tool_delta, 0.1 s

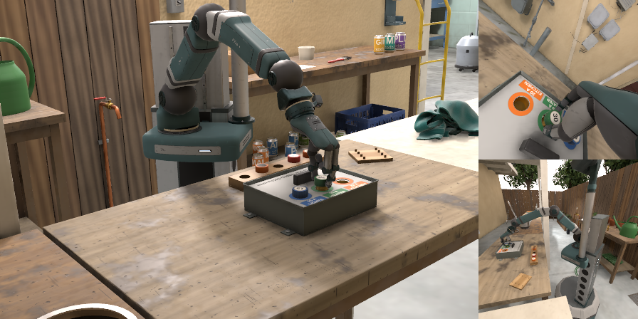R 165 428 1196, -1 100 -1, 53 0 -85, 20, tips 17 22 125, 14 69 126, 7 44 70. Base. Camera 511, -1 30 95, 100 3 0

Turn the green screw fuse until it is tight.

R500500500500500500504t493498499i507501499m500500500 B500500500
